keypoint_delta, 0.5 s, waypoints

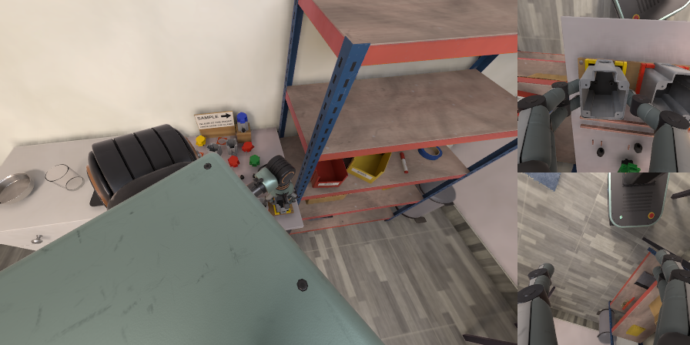R 261 696 -187, 1 100 0, -63 0 78, 126, tips 0 -75 146, 12 74 147, -12 74 147. L 93 721 326, 11 99 1, -98 11 -15, 49, tips 0 33 145, 12 -33 146, -12 -33 147. Base. Head 51 57. Camera 795, 0 84 54, 100 0 0

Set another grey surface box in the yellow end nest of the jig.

R500500500 L511509502495496500467507496t500486497i500511498m500511498 B500500500 E500500
